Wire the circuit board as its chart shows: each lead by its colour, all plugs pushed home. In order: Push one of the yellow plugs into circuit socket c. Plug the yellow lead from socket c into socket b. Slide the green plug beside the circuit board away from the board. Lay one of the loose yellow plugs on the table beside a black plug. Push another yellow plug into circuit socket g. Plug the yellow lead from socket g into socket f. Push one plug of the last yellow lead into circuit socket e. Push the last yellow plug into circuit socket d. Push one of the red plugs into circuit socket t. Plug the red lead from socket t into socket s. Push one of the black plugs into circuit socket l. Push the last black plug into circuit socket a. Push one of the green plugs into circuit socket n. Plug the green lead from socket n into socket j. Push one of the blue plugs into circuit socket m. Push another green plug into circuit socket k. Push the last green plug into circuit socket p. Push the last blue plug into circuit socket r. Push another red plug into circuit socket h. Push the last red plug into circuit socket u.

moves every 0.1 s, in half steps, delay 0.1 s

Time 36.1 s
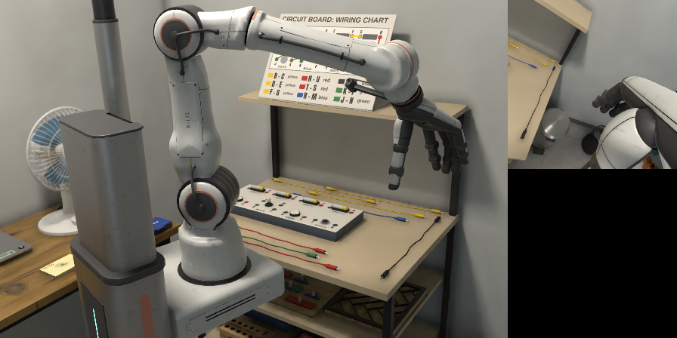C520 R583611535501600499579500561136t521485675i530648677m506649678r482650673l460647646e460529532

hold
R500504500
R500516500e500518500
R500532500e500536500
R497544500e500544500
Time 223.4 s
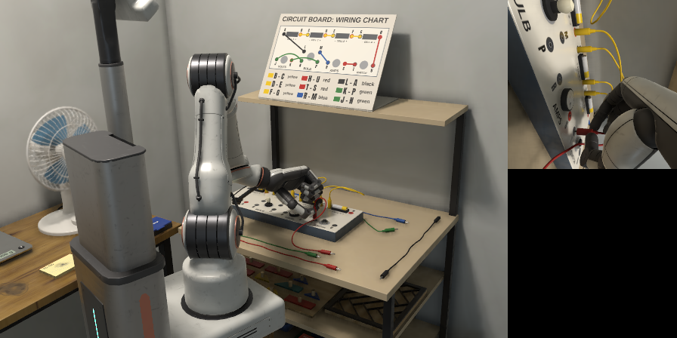C520 R538677635569563465555484582000t525554654i526580656m509562602r486557591l470556582e470557563

Rt503519490m500500495r500500496l501501496
R501504498m500500496r500500496
R501508498t502518491i503485492m500500496r500501496l500501497
R501512498t503520489i504483491m500500496r500501496l500501497
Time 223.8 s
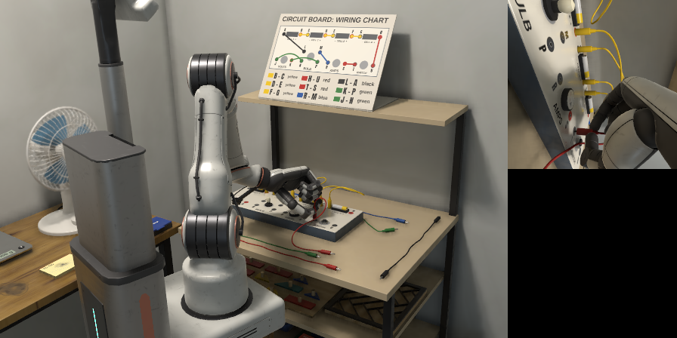C520 R538677635569563465555484582000t524554654i526579655m509562596r486557586l470557578e470557564

R501514498m500500496r499501496l500501497
R503516497m500500496r499501496l500501497
R503514497m500501497l500501497
R503514497m500501497r500502498
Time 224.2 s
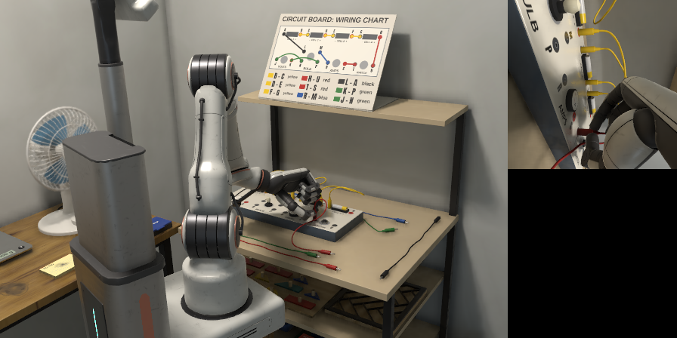C520 R538679635569564466555484582000t523554654i526579655m509562591r486559581l469559573e471558565

R503516497
Rt505519490m500502499r500502498
hold
R504514495
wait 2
R504506495t503510496i502491496
R504498495t501500500i500499500
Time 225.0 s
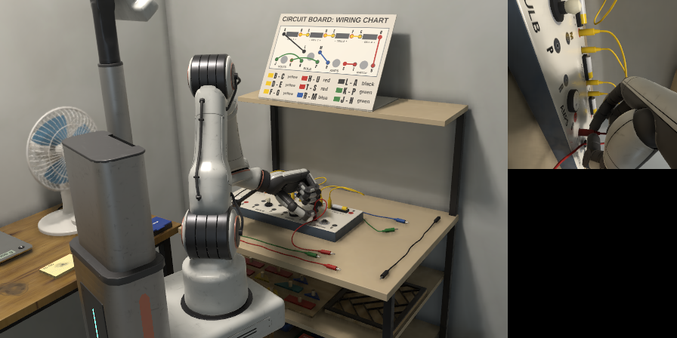C520 R538679635569564466555484582000t521554654i526579655m509564589r486561579l469559572e471558565

R501498496t500499500i500501500
R500496497t499498500i499501500
R494486500501500498500t500498500i500502500
R489474504t500498499i500502499
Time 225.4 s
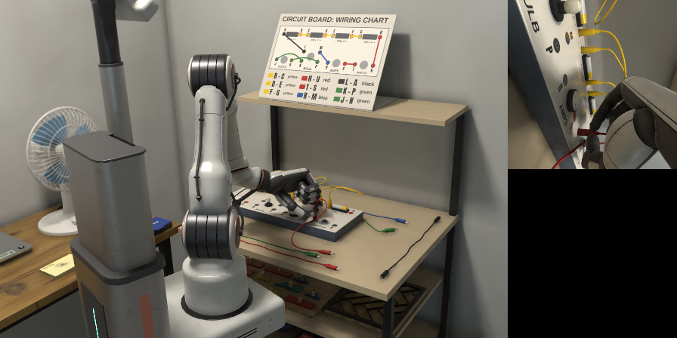C520 R538678635569563466555484582000t521551654i526581656m509564589r486561579l469559572e470557564

R479460509t501495500i499505500m500498506r500500504l500500503
R475454510t502496501m500497510r500498505l500498505
R484468507t502497501i499503501m500498511r500497510l501497508
Ri500502501m499500508l501498507
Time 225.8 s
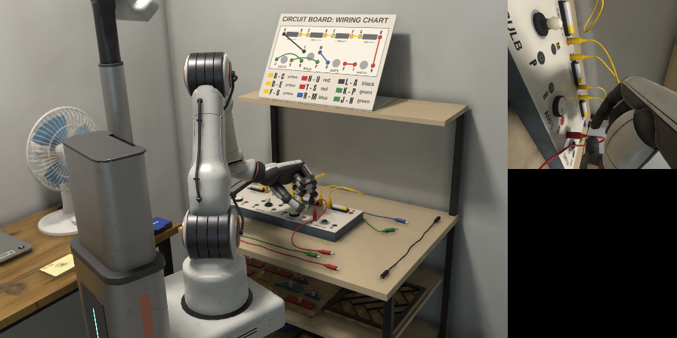C520 R534670637570563466555483582005t523547654i525586656m509562597r486559584l469557576e468555559

Rt501499500m499500506r500500505l500500504
Rr500500503l500500502
Rr500500503l501500502
R496490502500502500500m500501501l501500502
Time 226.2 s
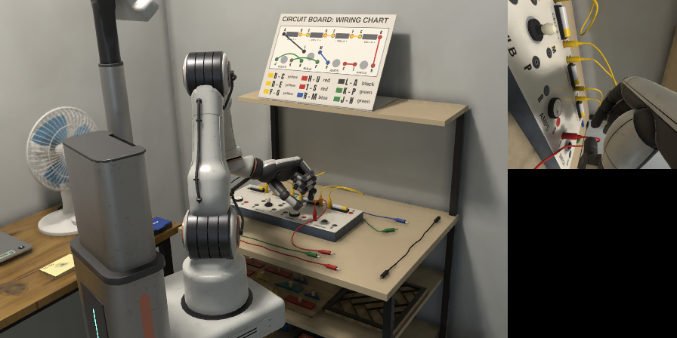C520 R534670637569563466555484582007t524546655i525588657m509561604r486558591l469556582e468555559

R484472510502506501500r500500502l501500502
R472450518505512504500l500499501
R462432523508518507500
R462432517513524509500
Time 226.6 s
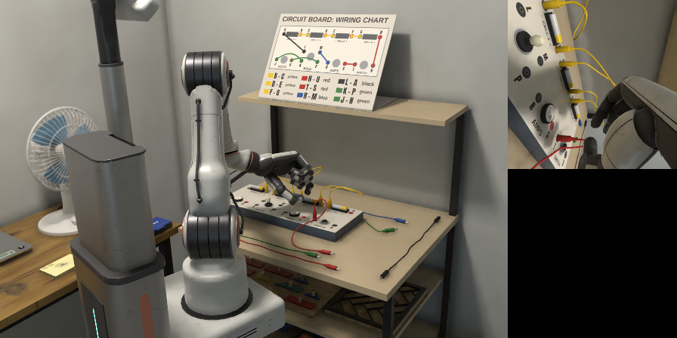C520 R529663640566565463560483578008t524546655i525588657m509562605r486557594l470556584e467555557

R469444505522534508500
R482470487525540508500
R494492476525540508500
R501504472523542507500
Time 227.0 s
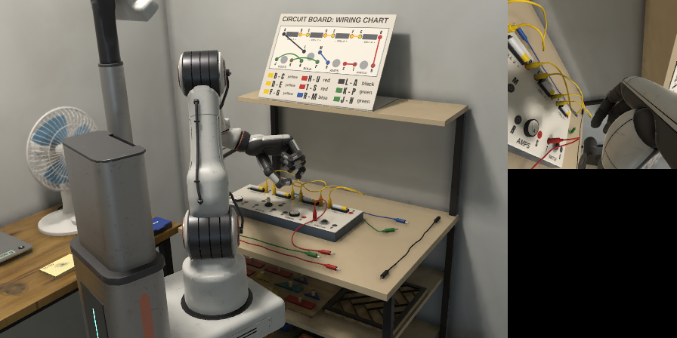C520 R522653640552576460579476557008t524546655i525588657m509562605r486557594l469555584e466554556

R503510469525542505500
R505514467525544505500
R507514467525544505500
R508514470523542504500
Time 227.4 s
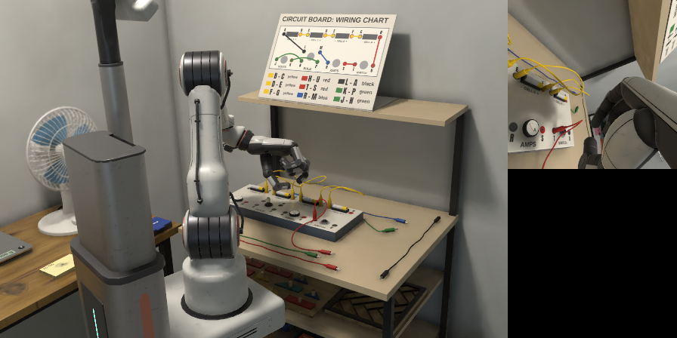C520 R522657633533587463594472519008t524546655i525588657m509562605r486557594l469555584e467555557

R506514468523542501500
R506516468523544498500
R506516468520544499500
R506516468520544499500
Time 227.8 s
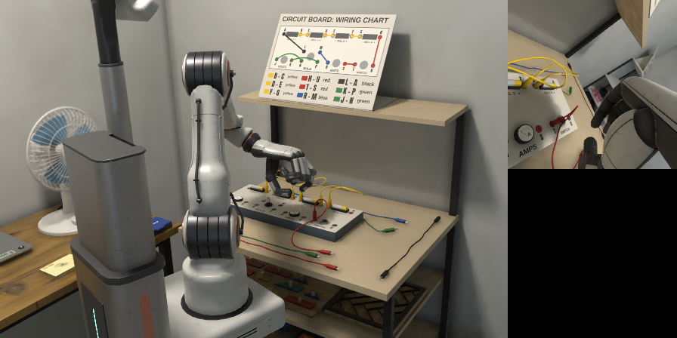C520 R523661628523592470595472487008t524546655i525588657m509562605r486557594l469555584e469555559

R505516470521542497500
R505516470521544494500
R504518471519544493500
R505518473518544494500
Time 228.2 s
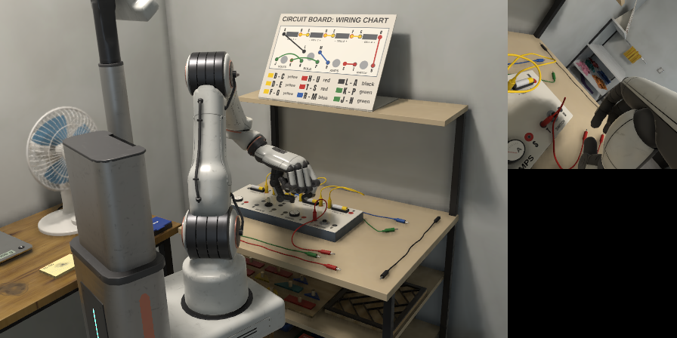C520 R523665622517596479584474452008t524546655i525588657m509562605r486557594l469555584e470556560

R505518473516544493500
R505518473518544492500
R502520476516544490500
R502522476516544490500
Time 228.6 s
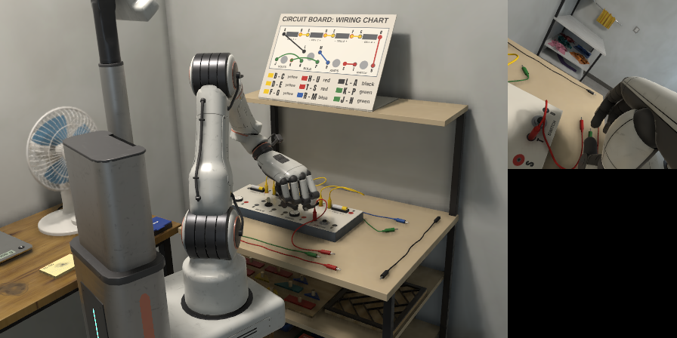C520 R524669617518598487562479424008t524546655i525588657m509562605r486557594l469555584e473557563

R502522476515544489500
R502520476515544489500
R501520477513544490500
R501522477512546489500
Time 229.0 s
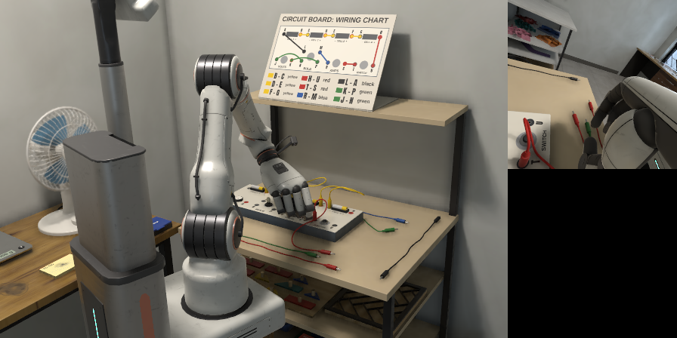C520 R525674612523597492531485406008t524546655i525588657m509562605r486557594l469555584e475558566

R504524477510546488500
R503522479510544488500
R503520479512544489500
R501520480510544488500
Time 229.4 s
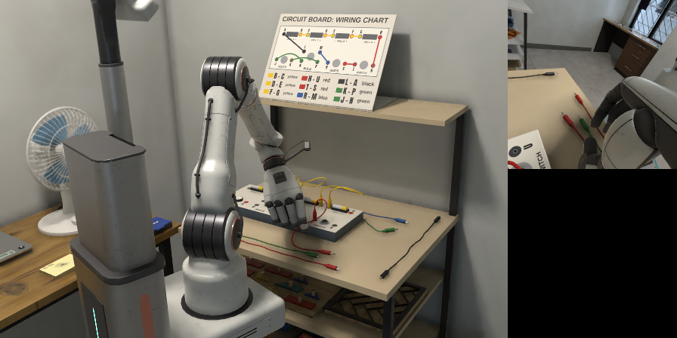C520 R526679608529595491496492400008t524546655i525588657m509562605r486557594l469555584e479560569

R501520480510546488500
R500516484508536491500
R501506490504518495500
hold
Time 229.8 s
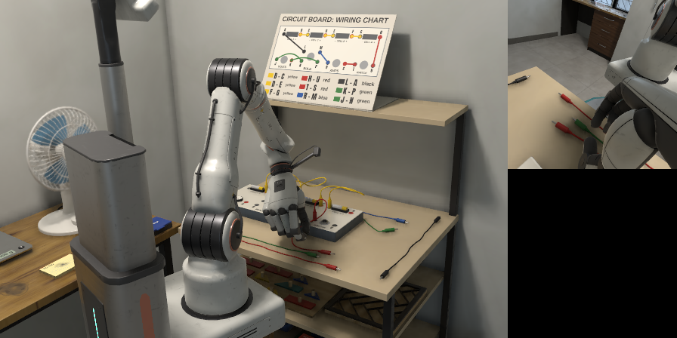C520 R526684604535593488466500406008t524546655i525588657m509562605r486557594l469555584e482561570

hold
hold
R519504490502504501500t500504500i500496500
R537510482502510501500t501502499i500498499r500500499
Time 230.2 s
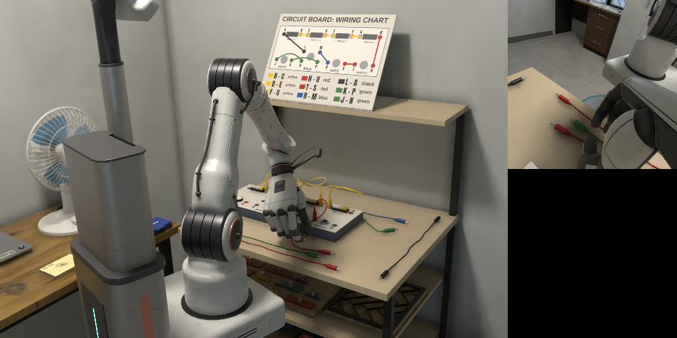C520 R527684604534593488465500407007t524547655i525587657m509562605r486557594l469555584e482561570

R544518480500512500500t500501500i500498500r500499500
R541524480500512500500i500499500
R533526483500510500500t500503499i500496499m500500498r500500498l501501498
R526526485500510500500t500499500i500499500m500500501r500501500l501500500
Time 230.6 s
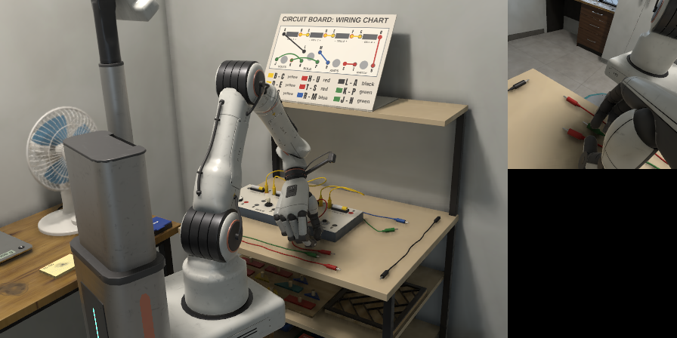C520 R535688600532593485457500410005t524548655i525586657m509562605r486557594l469555584e489564572

R515526492t500502499i500497499m500499500r500500499
R507524495501502498500t500501501i500499501m500500502r500500501
R501518498t500502499i500498499m500501500
R500512497t501504499i501496499m500501497r500501497l500501497
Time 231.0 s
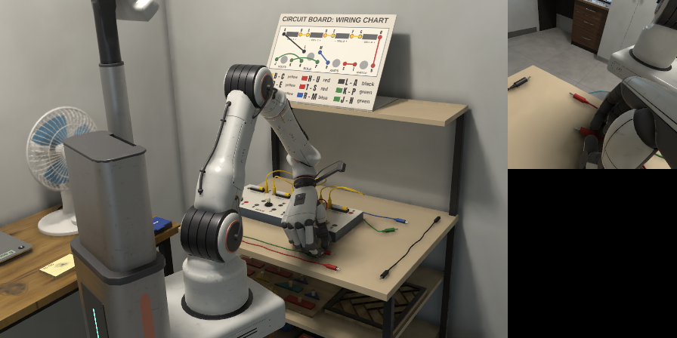C520 R538694599532593483453500411001t525550654i526583656m509561605r486557593l470555584e491566575

R498508499t500500501i500501501m500500501r500500501l500500501
R498506499t500501501i500500502l500500501
Rt499499501i499501501m500500502r500500502
Rt500502499i500497499m500500498r499500498l500501498
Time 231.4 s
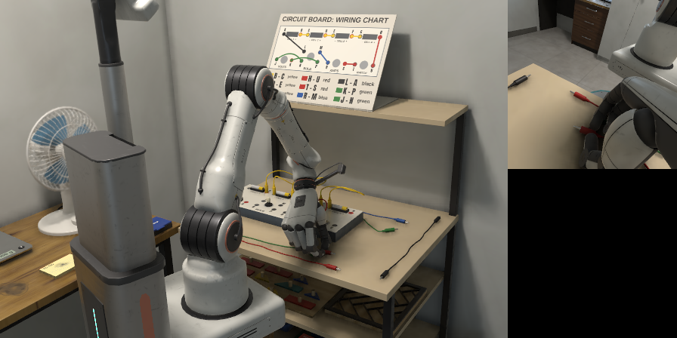C520 R539694599532593484454500411000t525552654i527581656m509561605r486557594l470555584e491567575

Rt500505498i500494498m500499495r500500496l501500496
Rt500506498m500500495r500500496l501501496
Rm500500495r500500496l501501496
Rt500506498m500500495r500500496l501501496
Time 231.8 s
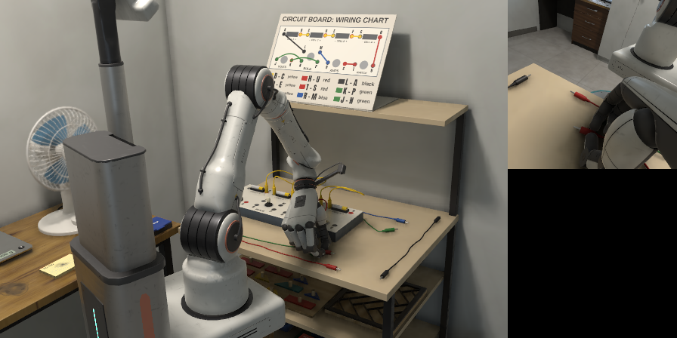C520 R539694599532593484454500411000t525553653i526579655m509561600r486557590l470556580e491567575

Ri501495498m500500496r500500496
R498504499m500500496r500501496l500501497
R498500499m500500496r499501496l500501497
R498494499m500500496r499501496l500501497
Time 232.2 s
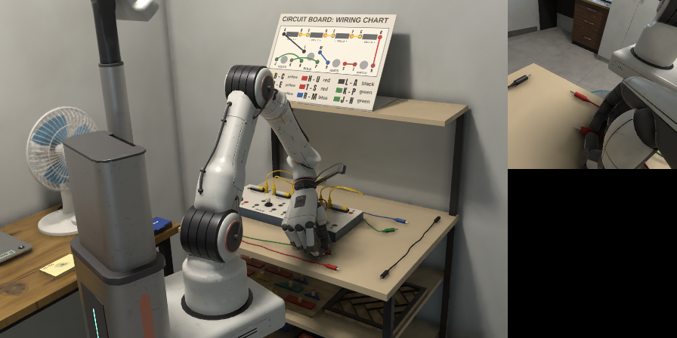C520 R539694599532593484454500411000t525553653i526579655m509561595r486558584l470558576e491567575

R498486499m500501496r499501497l500501497
R500480497i501496498r500502497
R500478497t500503499i500498499m500502498l500501498
R500476497t500502500i500498500m500501500r500502499l500501500
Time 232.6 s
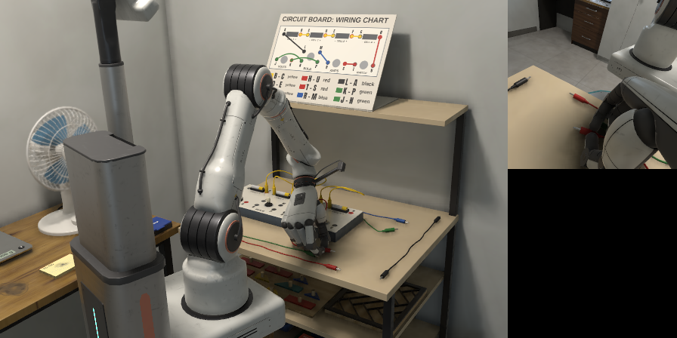C520 R538691599532593484454501411000t524553654i527579655m509562590r486559580l469559573e490565573

R498476499m500501501r499501501l500500501
R498476499m500500502l501499502
R500484500t501503499r500500502
R501494498
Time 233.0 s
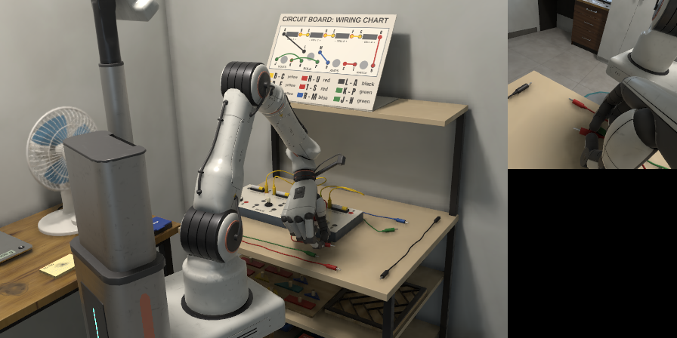C520 R538686599532593484454501411000t524553654i526580656m509563591r485560581l469559574e489563571

Ri500497499m500500501
Rt500503499
hold
hold
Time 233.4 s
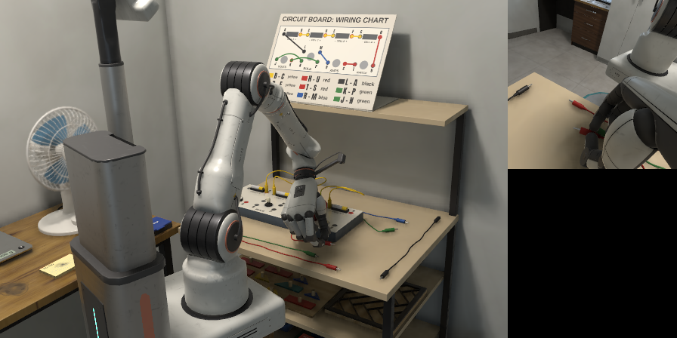C520 R538686599532593484454501411000t524553654i526580657m509563592r486560582l469558574e489564571

hold
hold
R495488506499482507500i501496498
R493478515497462516500t500504499r500500499
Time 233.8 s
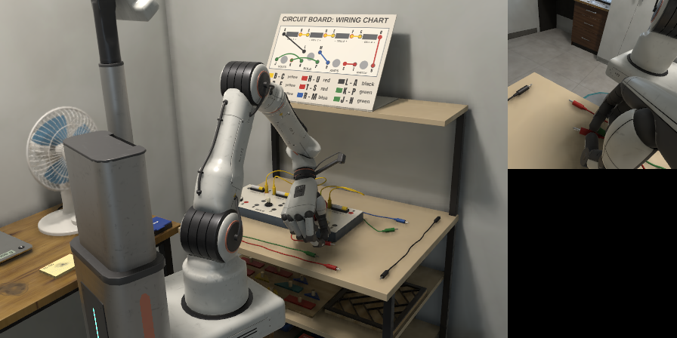C520 R538686599532593484455500411000t524553654i526580657m509563592r486560582l469558574e488563570

R490472518497456519500t500504498i501495497m500500499r500501499
R491474516496458517500t501505498i501494497m500500498r499501498l500501499
R493474518496458517500t501506497
R493474518494456516500t501507497i502493497m500501498l500501499
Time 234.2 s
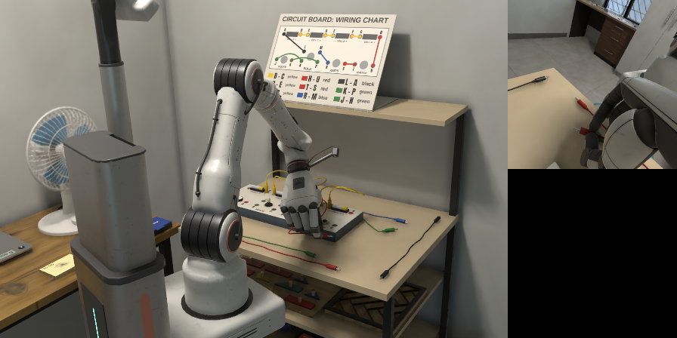C520 R536681603523597491487494401000t525554655i526579656m509563591r486561581l469559574e484561567

R491472516494456516500t501508496i502492496r500501499
R490474518494458516500t500509496i501491495
R492474519493458515500r500501499l501500499
R492474519491458516500
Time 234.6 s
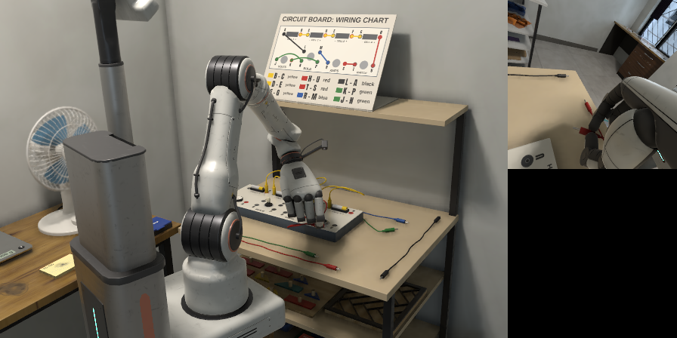C520 R533675608512599492521489403000t524554655i526579657m509564589r486561580l469560573e480558564

R493474518490458515500t501509496
R493474518490456515500
R490476518490458515500
R490476518490458512500
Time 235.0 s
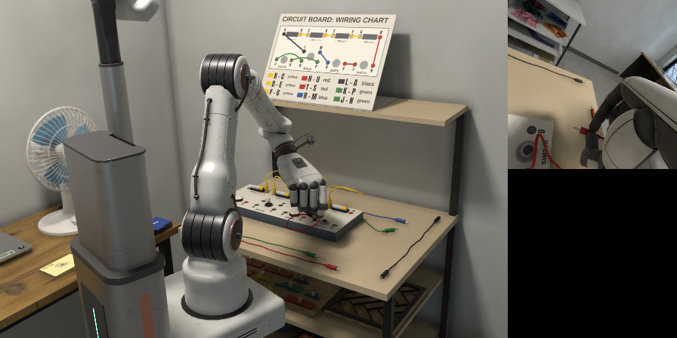C520 R531669612504599487553487416000t524554655i526579657m509564589r486561580l469560572e477557562

R492480519487456512500
R493482520487456512500
R495486522485458511500
R493490523485458508500
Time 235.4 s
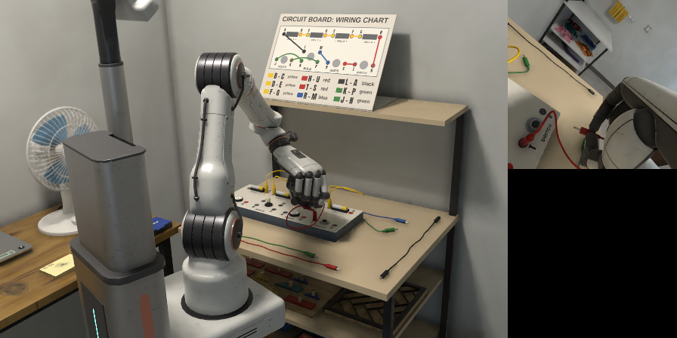C520 R529665617500597475581485443000t524554655i526579657m509564589r486561580l469560572e475556560

R493496526485458508500
R495498527485458508500
R495500530482458508500
R495502530484458507500
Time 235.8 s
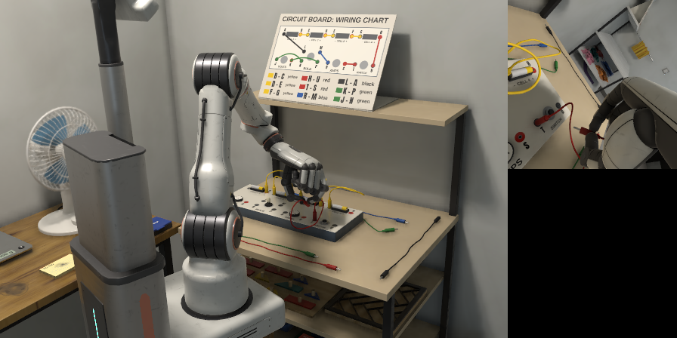C520 R528664622503593464594485470000t524554655i526579657m509564589r486561580l469560572e473557563

R495504527482458506500
R495504527480458504500
R496508529482458503500
R496512529482458503500
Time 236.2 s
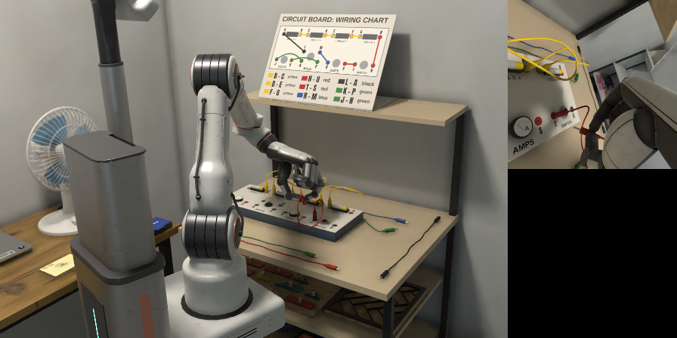C520 R528665628513587452599487503000t524554655i526579657m509564589r486561580l469560572e472558565

R496518526480458501500
R498522527480458501500
R502524528480458501500
R506526526480460501500
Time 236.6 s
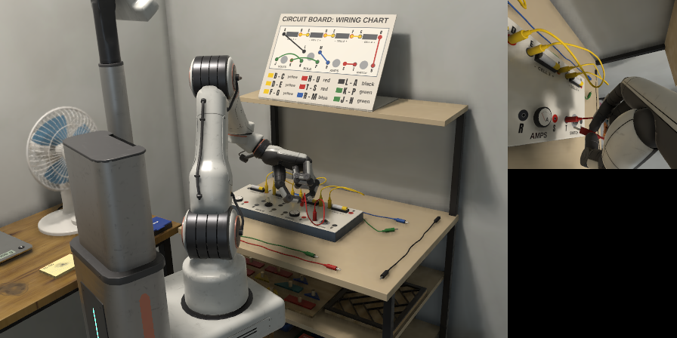C520 R528669635530577444591493540000t524554655i526579657m509564589r486561580l469560572e471560569

R510528525482464500500
R515524523484468500500
R511516512492480501500
hold
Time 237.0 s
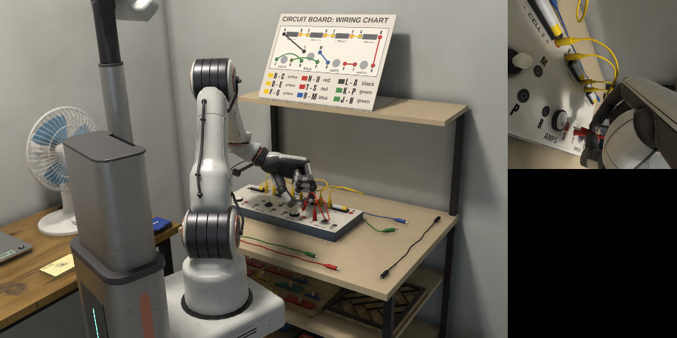C520 R531674640542570443580500559000t524554655i526579657m509564589r486561580l469560572e471562573

Rt501508496i502493496
Rt501505498i501495498r500500499
Rt501504498i501496498
Rt500504498r500499500
